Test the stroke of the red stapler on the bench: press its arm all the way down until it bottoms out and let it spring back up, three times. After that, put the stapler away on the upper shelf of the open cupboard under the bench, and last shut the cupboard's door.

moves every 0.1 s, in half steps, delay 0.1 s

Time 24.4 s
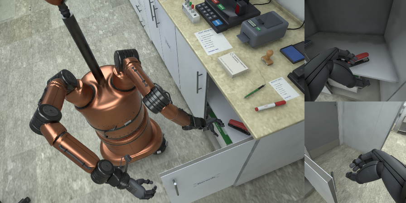C555 R464736310555576536554501416012t513527605i518551605m503552606r490552602e366673359 L548796397559570459443500418056t513495605i518427606m503427606r489426602e471700391

R557540511500494500500 L464426460e449434488
R552534514 L472430469500502500500e454438495
R544530516 L477436476
R536524517 L483444485
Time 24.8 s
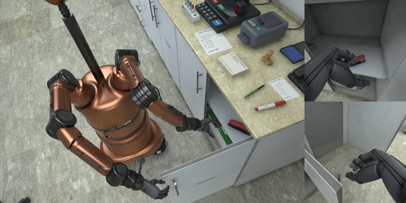C555 R476745313553576538557501418012t513527605i518551605m503552606r490552602e378683359 L540781389559570459443500418056t513495605i518427606m503427606r489426602e460686388

R527516515 L488452490500502500500
R516508509 L493474493
hold
L500500500
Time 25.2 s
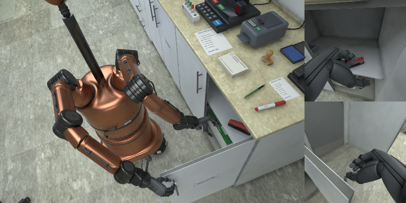C555 R481748316553576538557501418012t513527605i518551605m503552606r490552602e383687360 L538773387558570458442500419056t513495605i518427606m503427606r489426602e456677389

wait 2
R498500502 L500494500
R501506518500498500500 L493466495
R501508538 L486434492500502500500
R491506561500498498500 L484410493500504500500
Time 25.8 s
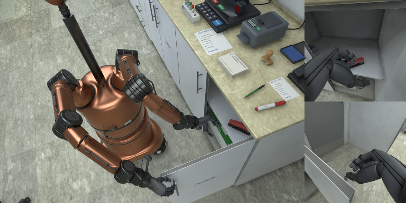C555 R481749317553576538557501418012t513527605i518551605m503552606r490552602e382686360 L538770387558570458442500419056t513495605i518427606m503427606r489426602e455674390

R481502579499496496500t500499500 L487398494500504500500
R476500594499494496500 L489392498500504500500e468414547
R477500600499494496500 L492390502500504500500e472416556
R482500605499494496500 L499390504
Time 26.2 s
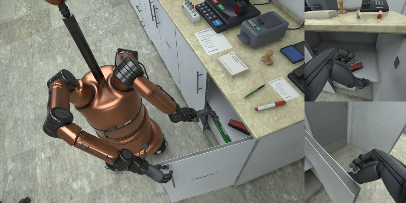C555 R478750333554575539560499420011t512528605i518551605m503552606r490552602e375679359 L535749385557570457440500420056t513495605i518427606m503427606r489426602e449657398

R488500606 L506392511
R494500607500494498500 L514394518
R501500608499494496500 L519400523500498498500
R506500607499494496500 L525412526500496498500
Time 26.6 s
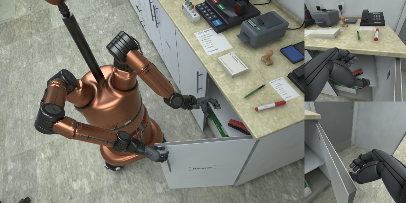C555 R475749355554574540562497422011t512527605i518551605m503552606r490552602e370673360 L536726388556570456439499421056t513495605i518427606m503427606r489426602e448640415

R514500605499494496500 L530424527502496500500
R524500603501494496500 L532438528502494500500
R534500601501494496500 L530450527500494500500
R543500598499494496500e559510521 L527462523500496500500
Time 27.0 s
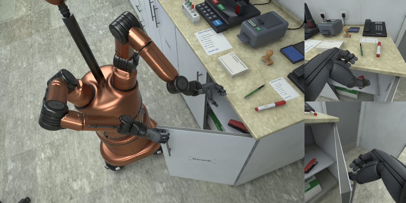C555 R477750378555572542565495424011t512528604i518551605m503552606r490552602e376671363 L541709394558570458442500419056t513495605i518427606m503427606r489426602e451632431

R553500594499494496500 L522470520500496498500
R562500588499494496500 L512484512
R567500581499496494500 L505494503
R572504576499496494500
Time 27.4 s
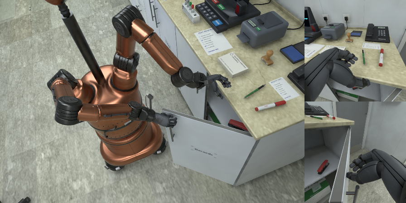C555 R488750398555571544569492428011t512527605i518551605m503552606r490552602e390673369 L546703398559570460444500417056t513495605i518427606m503427606r489426602e454631436

R577510571499494496500
R582516566499494496500t501500500
R585522561499494494500
R586528557499494494500
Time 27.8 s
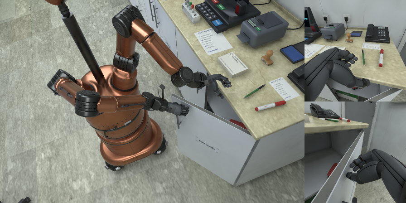C555 R505752414555569546571490430011t512527605i518551605m503552606r490552602e406679379 L546703398560570460444500417056t513495605i518427606m503427606r489426602e454631436

R583530551499496494500i500501501
R578528546499496494500
R573526543501496496500
R566520538499496496500
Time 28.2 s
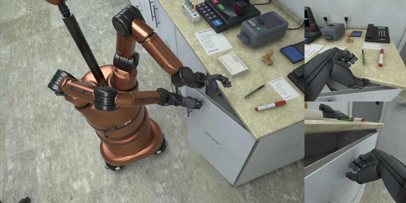C555 R523758426556567548573486433012t513527605i518552606m503552606r490552602e419690392 L546703398560570460444500417056t513495605i518427606m503427606r489426602e454631436

R557516532499496496500
R548510525499496496500
R539506521499498496500
R532504516
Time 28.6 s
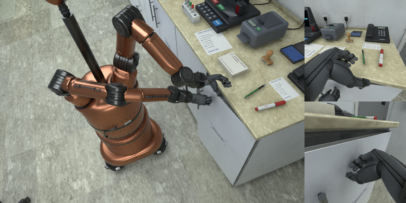C555 R535762433556566550575485436012t513527605i518552606m503552606r490552602e426700404 L546703398560570460444500417056t513495605i518427606m503427606r489426602e454631436

R523502512500500498500
R512500508
hold
hold
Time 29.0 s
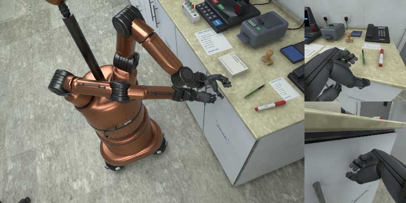C555 R540763436557566550575483436012t513527605i518552606m503552606r490552602e428704410 L546703398560570460444500417056t513495605i518427606m503427606r489426602e454631436

hold
R480494492t500489500i500511500m500511500r500511500
R458488484t500477500i500523500m500523500r500519500
R445482478t500478500i500521500r500517500
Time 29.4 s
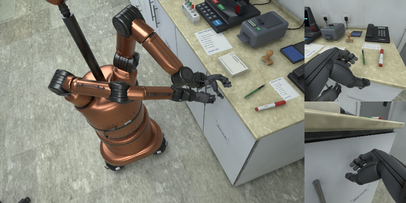C555 R538762435557566550575483436024t513521605i518558606m503558606r489558603e428703408 L546703398559570460444500417056t513495605i518427606m503427606r489426602e454631436

R441482479i500513499m500513499r500512500e469468433
R441482479r500508499
R443484480
R448484484
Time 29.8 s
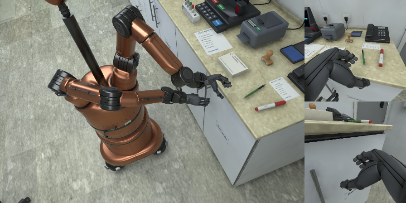C555 R525758430557565550575483436059t513503605i518575605m503575605r489575602e421695394 L546703398560570460444500417056t513495605i518427606m503427606r489426602e454631436

R454488484
R463490487
R469492490
R483494495
